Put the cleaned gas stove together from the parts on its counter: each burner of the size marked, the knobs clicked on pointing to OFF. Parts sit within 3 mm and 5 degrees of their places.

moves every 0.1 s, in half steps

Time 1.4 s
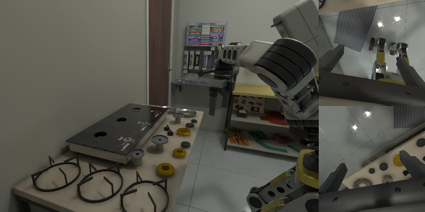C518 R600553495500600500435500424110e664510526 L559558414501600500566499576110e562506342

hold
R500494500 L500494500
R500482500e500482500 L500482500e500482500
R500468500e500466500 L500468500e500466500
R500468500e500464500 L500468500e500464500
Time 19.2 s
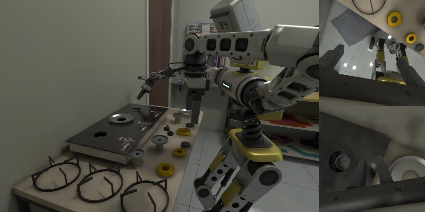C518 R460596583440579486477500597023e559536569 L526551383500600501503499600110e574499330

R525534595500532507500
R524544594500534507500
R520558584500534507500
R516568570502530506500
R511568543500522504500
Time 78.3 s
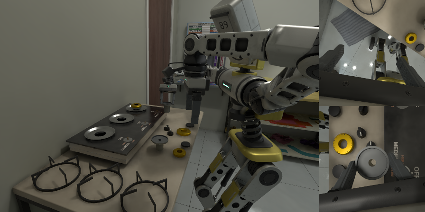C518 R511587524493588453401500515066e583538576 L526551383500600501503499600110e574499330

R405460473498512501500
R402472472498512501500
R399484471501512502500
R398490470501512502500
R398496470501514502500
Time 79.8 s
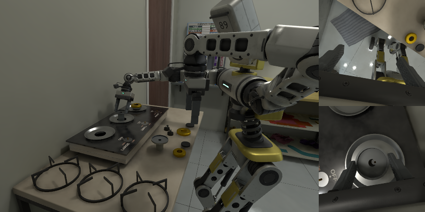C518 R441595504479588457410500544066e525541532 L525551383500600501503499600110e574499330

hold
hold
hold
R501502502
R501504502
R500506500
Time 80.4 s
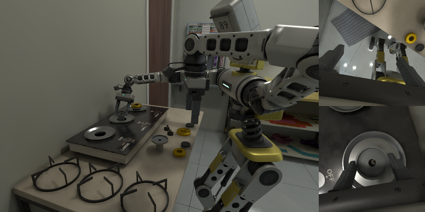C518 R441598504479588458410500544066e525542532 L526551383500600501503499600110e574499330

R500504500
R502504499
R500504500
R500506500
R500510500
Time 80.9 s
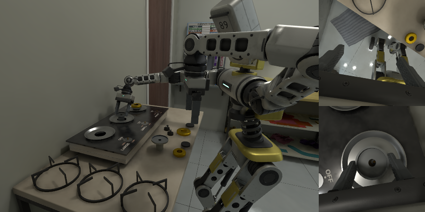C518 R441600504479588458410499544066e525543532 L526551383500600501503499600110e574499330

R501512502
R500510500
R502510499
R502510499
R500510500
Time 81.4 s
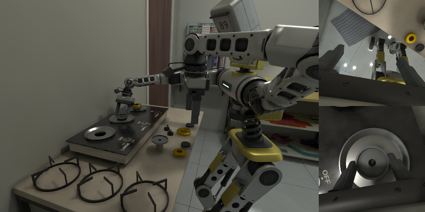C518 R442603504479588458410500543066e525545532 L526551383500600501503499600110e574499330

R498508501
hold
hold
R500502500500500500515
hold
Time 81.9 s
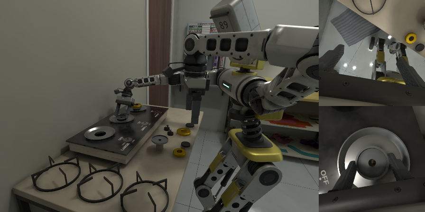C518 R442604504479588457410500544070e524545531 L526551383500600501503499600110e574499330

hold
hold
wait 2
R500484500
R503466498
R521458484500502500500
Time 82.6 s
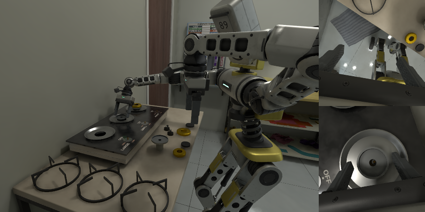C518 R442600504479588457410500544081e525543532 L525551383500600501503499600110e574499330

R540458470500504500500
R556462458500504500500
R572470445500504500500
R581480437500504500500e536460546
R584484435499504498500e528466532
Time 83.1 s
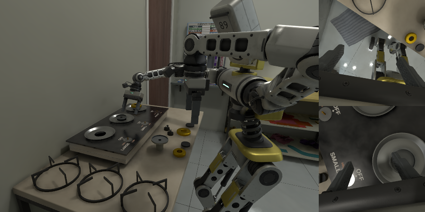C518 R458591492476588459412499547081e534533548 L526551383500600501503499600110e574499330

R583490433499504498500e521474522
R583494433499506498500
R584498435499506498500
R584500435499504498500
R583504436501504497500
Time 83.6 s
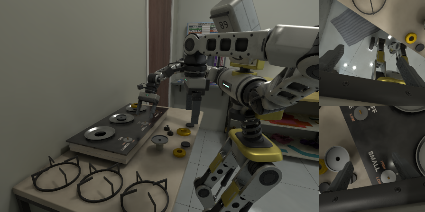C518 R481590474475588460415499552081e538527552 L526551383500600501503499600110e574499330

R583508436502506499500
R583512436500506500500
R583514436499504498500
R581520437499506498500e472490459
R579526438499506498500
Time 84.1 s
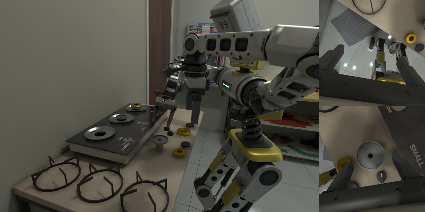C518 R504593456473588461417499556081e533523544 L526551383500600501503499600110e574499330

R578534439499506498500
R574544444499506498500
R565558449500506500500
R554572459500506500500e466560434
R535576473
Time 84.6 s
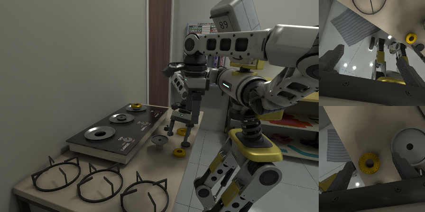C518 R522605442472588463420499560081e523534527 L526551383500600501503499600110e574499330

R516568488
R505546497500502500500
R500520500
hold
hold
R500500500
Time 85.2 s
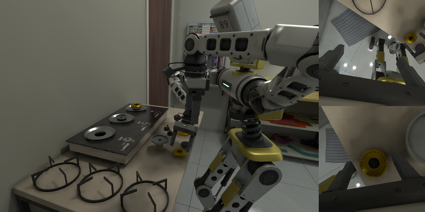C518 R525618440471588463421500561081e522543524 L526551383500600501503499600110e574499329

R500510500
R500522500
R501524502
R500520500e499510498
R500514500e499506498
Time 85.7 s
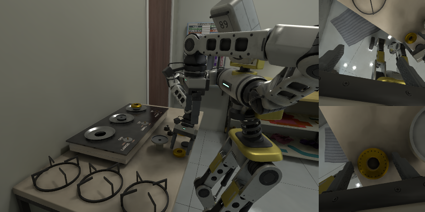C518 R526622440471588463421500561081e522547524 L526551383500600501503499600110e574499330

R500508500e499504503
Re499500503
hold
hold
R500500500500500500476
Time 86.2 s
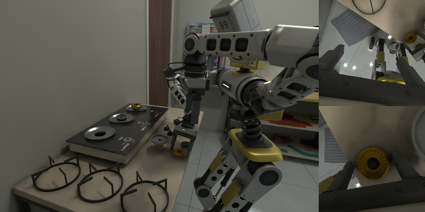C518 R526624440471588463421500561081e522547523 L526551383500600501503499600110e574499330

hold
hold
hold
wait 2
R500476500500500500490
R497448499
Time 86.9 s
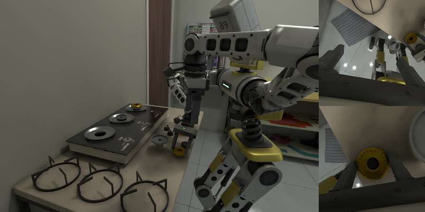C518 R525620440471588463421500561065e522546524 L525551383500600501503499600110e574499330

R486422504e501434513 Le498500501
R473408510e508418521
R452410518e519422533
R433422526e526434545
R418436531e528452544
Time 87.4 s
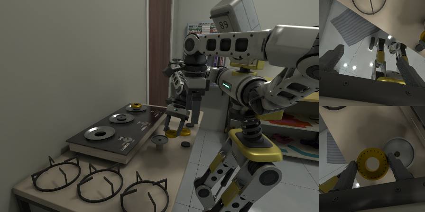C518 R515599444471588463421500561065e525527532 L526551383500600501503499600110e574499329

R411448535e526466538
R407458540
R406466545
R405472548
R404476551
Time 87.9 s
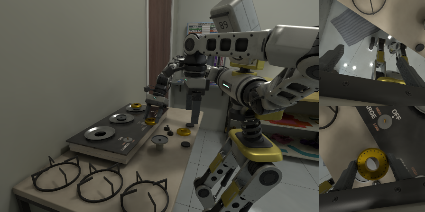C518 R487587456471588463421500561065e531523541 L526551383500600501503499600110e574499330

R407482554
R410486559
R410490564
R412494567
R417500571e494514494
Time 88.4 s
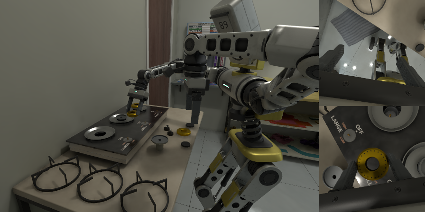C518 R464584472472588463421500561065e531528542 L526551383500600501503499600110e574499330

R422504578
R429510583
R436516586
R442528588
R455538585
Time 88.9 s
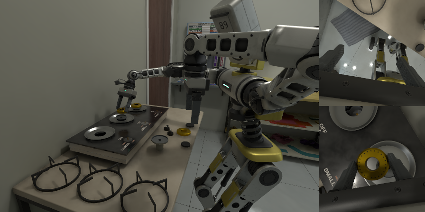C518 R444590497472588463421500561065e528535539 L526551383500600501503499600110e574499330

R472546560
R487546532
R496528512
R498508504
hold
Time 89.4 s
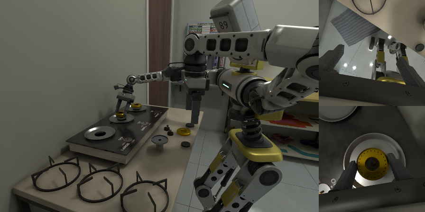C518 R441597504471588463421500561065e527540537 L526551383500600501503499600110e574499330

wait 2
R500500500
R500502500
R500504500
R500506500
hold
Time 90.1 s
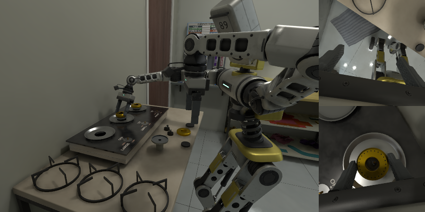C518 R441598504471588463421500561065e527541537 L526551383500600501503499600110e574499330

R500504500
R500508500
R500510500
R500508500
hold
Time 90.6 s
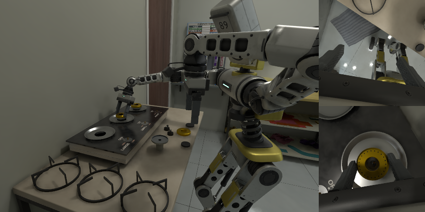C518 R441600504471588463421500561065e527542537 L526551383500600501503499600110e574499330

hold
hold
R502502499500500500516
hold
R500500500
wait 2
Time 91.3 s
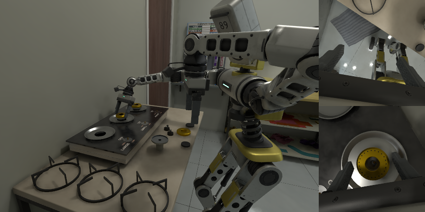C518 R441600504471588463421500561081e527542537 L526551383500600501503499600110e574499330

R500484500
R505468497500498500500
R529456486500492500500
R557452474500484500487
R579462464500478500500
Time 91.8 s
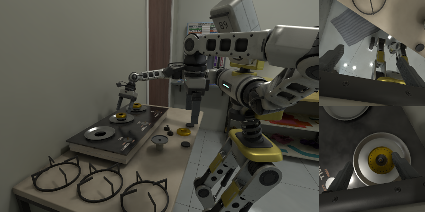C518 R447591501473588461417499556070e531537543 L525551383500600501503499600110e574499330

R589474458500474500500
R594484455499472498500e536480541
R597490455499472498500
R599494454499472498500
R597498455499472498500
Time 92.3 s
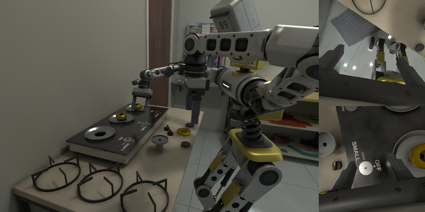C518 R473587489484588456406499533068e541533555 L526551383500600501503499600110e574499330

R597502455499472498500
R597506455499472498500
R597510455500472500500
R597514455502472499500e510496508
R595518456501472497500
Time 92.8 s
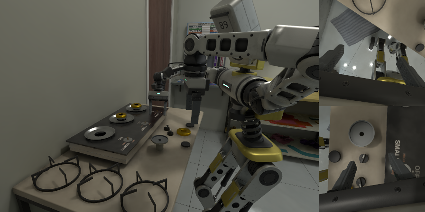C518 R498588477494588453401499510068e546533559 L526551383500600501503499600110e574500330

R594522457499474498500
R592530458499474498500
R590536459500472500500
R586546460500472500500
R579556464499472498500e476522480
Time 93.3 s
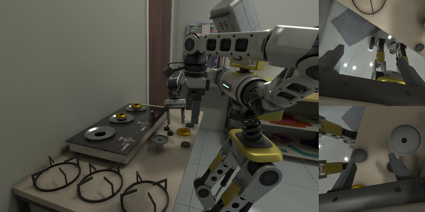C518 R526598465508588454402499481068e543536558 L526551383500600501503499600110e574500330

R567570472499474498500e472526475 Le500496500
R553580479500476500500
R532574487500482500500
R511560495500488500500
R503534501
